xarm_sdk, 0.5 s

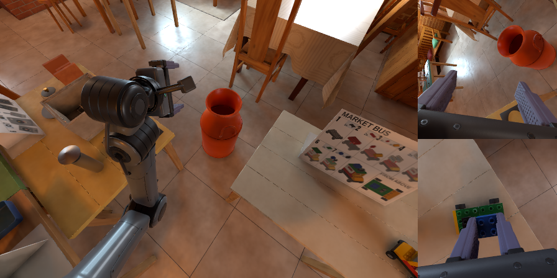R -10 -813 147, 16 -30 -94, -89 -45 -1, 31. L 540 74 481, 74 -27 -61, -64 -2 -77, 94. Base. Camera 222 -3 800, 44 -2 -90, -5 -100 0
right.set_servo_cartesian([-10.4, -812.8, 147.4, -179.6, -19.8, -63.2])
right.set_gripper_position(277)
left.set_servo_cartesian([540.0, 73.9, 481.3, -128.6, -10.9, -101.1])
left.set_gripper_position(850)
base.move(0.0, 0.0, 0.0)

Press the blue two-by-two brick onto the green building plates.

right.set_servo_cartesian([-10.7, -812.7, 133.8, -180.3, -20.0, -63.5])
right.set_gripper_position(0)
left.set_servo_cartesian([540.1, 73.8, 481.3, -128.6, -10.9, -101.1])
base.move(-0.1, -0.1, 0.0)
